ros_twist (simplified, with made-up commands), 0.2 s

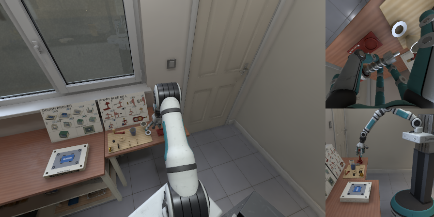R 636 -322 865, 24 -13 -96, 89 -36 27, 23, tips 0 -18 143, 110 -35 131, 11 17 152, -11 17 152, -110 -35 131. Base. Camera 9 132 1731, 58 -47 -67, -63 -78 0

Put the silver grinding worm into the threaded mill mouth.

twist: {linear: {x: -0.016, y: -0.039, z: 0.002}, angular: {x: 0.00, y: 0.00, z: 0.00}}
gripper: {position: 0.009}
thumb: {thumb_x: 0.000, thumb_y: 0.000, thumb_z: 0.000}
index: {index_x: 0.000, index_y: 0.000, index_z: 0.000}
middle: {middle_x: 0.000, middle_y: 0.000, middle_z: 0.000}
ring: {ring_x: 0.000, ring_y: 0.000, ring_z: 0.000}
little: {little_x: 0.000, little_y: 0.000, little_z: 0.000}
cmd_vel: {linear: {x: 0.000, y: 0.000}, angular: {z: 0.00}}
